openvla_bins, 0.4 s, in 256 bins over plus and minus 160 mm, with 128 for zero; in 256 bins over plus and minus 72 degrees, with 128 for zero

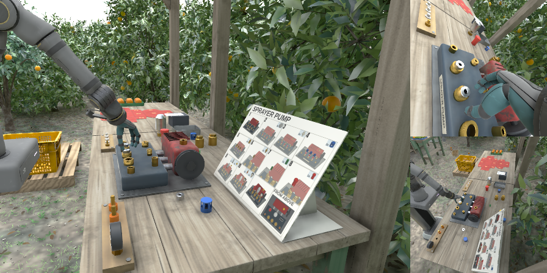R -278 33 979, -2 96 27, 50 -23 84, 41, tips 12 13 105, 20 67 105, 5 67 105. Base. Camera 412, 3 -96 -27

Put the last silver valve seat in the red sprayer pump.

175 136 69 128 144 132 130 128 128 128 128 128 128 128 128 128 128 128 128
